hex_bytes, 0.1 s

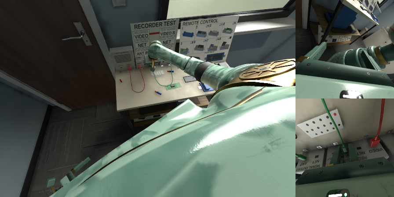R 25 543 589, -9 90 42, -98 0 -20, 24. L -285 615 -66, 58 40 71, 81 -41 -42, 110. Base. Camera 1387, 0 88 48, 100 0 0

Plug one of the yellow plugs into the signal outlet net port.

80D7F57617F47FE7E7C83800800800800800800000800800800
